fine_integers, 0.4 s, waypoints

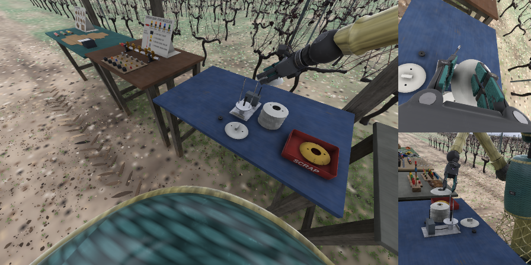R 795 -15 260, 45 56 -69, 88 -42 23, 42. Base. Camera 122 30 557, 60 26 -76, 40 -92 0
79542,-1511,26022,-22119,-15524,-11084,4241,0,0,0

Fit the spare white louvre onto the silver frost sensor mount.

76890,6222,26153,-21763,-15738,-11074,3689,-3,1,2
